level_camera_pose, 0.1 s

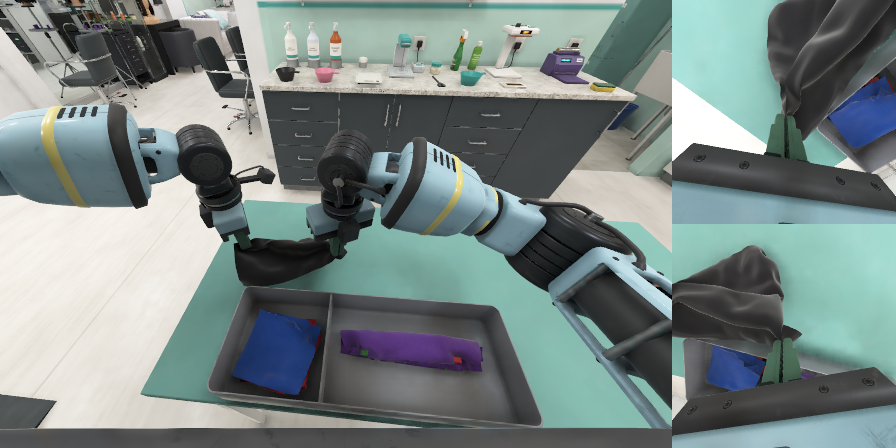R 2 390 308, -6 100 5, 91 3 40, 2. L -195 392 329, 1 100 4, 41 3 -91, 2. Base. Head 0 46. Camera 1347, 0 72 70, 100 0 0
R500598327494600505591503540002 L451598332501600504541503409002 B500500500 E500500

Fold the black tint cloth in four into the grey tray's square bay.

R500595325494600505591504540003 L451596330501600504540503409003
